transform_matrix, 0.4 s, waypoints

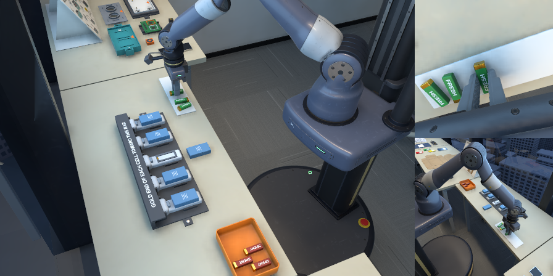R 346 -446 21, -1 0 -100, -25 -97 0, 15. Base. Camera 863 532 933, -38 -57 -73, -83 55 0
matrix: 0.967 -0.253 -0.005 0.346 -0.253 -0.967 0.005 -0.446 -0.006 -0.003 -1.000 0.021; gripper: 0.015
base: 0.000 0.000 0.000

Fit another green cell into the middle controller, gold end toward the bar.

matrix: 0.968 -0.253 -0.005 0.352 -0.253 -0.968 0.003 -0.437 -0.005 -0.002 -1.000 0.058; gripper: 0.010
